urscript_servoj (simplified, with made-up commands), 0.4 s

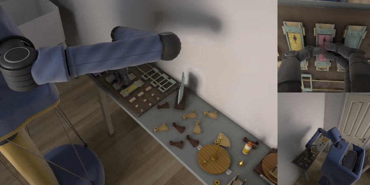R joints 85 21 -114 113 -69 -15 86, 582 -12 820, 1 -1 -100, -10 100 -1, 4, tips 0 -14 159, 15 13 160, -15 12 160. Torso joints 795. Base. Camera 58 -1063 2033, 34 56 -75, 82 -57 -5
servoj([1.4903, 0.3590, -1.9873, 1.9792, -1.1986, -0.2589, 1.4930])
rq_move(248)
set_thumb([0.000, -0.014, 0.159])
set_index([0.015, 0.013, 0.160])
set_middle([-0.015, 0.012, 0.160])
set_torso([0.795])
set_base([0.000, 0.000, 0.0000])

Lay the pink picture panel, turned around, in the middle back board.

servoj([1.4989, 0.3625, -1.9811, 1.9886, -1.2065, -0.2511, 1.4994])
rq_move(218)
set_thumb([0.000, -0.027, 0.159])
set_index([0.015, 0.026, 0.160])
set_middle([-0.015, 0.026, 0.160])
set_base([0.000, 0.000, -0.0001])
